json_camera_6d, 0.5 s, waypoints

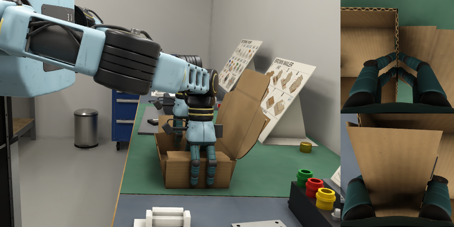R 69 148 872, -2 100 9, -12 -9 99, 58, tips 19 -37 131, 19 37 131, -19 37 131, -19 -37 131. L 38 85 1065, -4 97 22, -11 -22 97, 0, tips 19 7 130, 19 -6 131, -19 -7 131, -19 6 131. Base. Camera 357, 4 -97 -22
{"right": {"position": [0.069, 0.148, 0.872], "rotation": [-0.993, -0.010, -0.119, -0.117, -0.091, 0.989], "gripper": 0.058, "thumb": [0.019, -0.037, 0.131], "index": [0.019, 0.037, 0.131], "middle": [-0.019, 0.037, 0.131], "ring": [-0.019, -0.037, 0.131]}, "left": {"position": [0.038, 0.085, 1.065], "rotation": [-0.993, -0.013, -0.117, -0.111, -0.223, 0.968], "gripper": 0.000, "thumb": [0.019, 0.007, 0.130], "index": [0.019, -0.006, 0.131], "middle": [-0.019, -0.007, 0.131], "ring": [-0.019, 0.006, 0.131]}, "base": [0.000, 0.000, 0.000]}

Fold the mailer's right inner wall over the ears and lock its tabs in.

{"right": {"position": [0.071, 0.129, 0.875], "rotation": [-0.993, -0.013, -0.118, -0.113, -0.197, 0.974], "gripper": 0.083, "thumb": [0.019, -0.048, 0.131], "index": [0.019, 0.051, 0.131], "middle": [-0.019, 0.048, 0.131], "ring": [-0.019, -0.049, 0.131]}, "left": {"position": [0.039, 0.096, 1.064], "rotation": [-0.993, -0.014, -0.117, -0.111, -0.223, 0.968], "gripper": 0.000, "thumb": [0.019, -0.010, 0.121], "index": [0.019, 0.019, 0.115], "middle": [-0.019, 0.018, 0.116], "ring": [-0.019, -0.019, 0.115]}, "base": [0.000, 0.000, -0.001]}
